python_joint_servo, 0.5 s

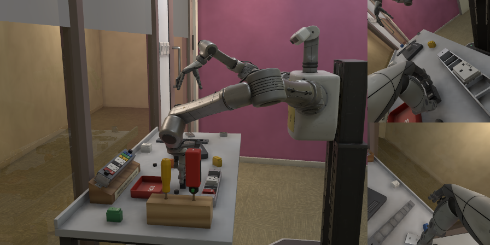R joints 69 73 -34 95 -101 86 -155, 634 -299 1094, 0 0 -100, 99 17 0, 104, tips 9 -10 133, 25 112 135, 7 113 135, -11 113 131. L joints 80 85 -94 98 139 -58 -82, 551 405 838, 0 0 -100, 0 100 0, 40, tips 14 -22 134, 26 -78 135, 7 -78 135, -11 -44 62. Torso joints 619. Base. Camera 324 1680 1325, 17 -96 -21, -99 -17 -2
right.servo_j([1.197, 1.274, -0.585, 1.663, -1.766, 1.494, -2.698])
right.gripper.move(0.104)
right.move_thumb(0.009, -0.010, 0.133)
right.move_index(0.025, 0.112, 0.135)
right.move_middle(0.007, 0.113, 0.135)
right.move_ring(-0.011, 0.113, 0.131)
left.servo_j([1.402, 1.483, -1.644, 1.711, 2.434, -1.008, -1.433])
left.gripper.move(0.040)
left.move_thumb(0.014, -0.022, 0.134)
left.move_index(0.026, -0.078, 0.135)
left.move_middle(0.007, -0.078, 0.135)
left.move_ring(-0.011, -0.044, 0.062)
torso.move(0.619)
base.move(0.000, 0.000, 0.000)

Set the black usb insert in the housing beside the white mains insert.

left.servo_j([1.521, 1.673, -1.715, 1.925, 2.353, -0.824, -1.069])
left.gripper.move(0.025)
left.move_thumb(0.015, -0.041, 0.130)
left.move_index(0.025, -0.070, 0.133)
left.move_middle(0.007, -0.069, 0.132)
left.move_ring(-0.011, -0.046, 0.061)
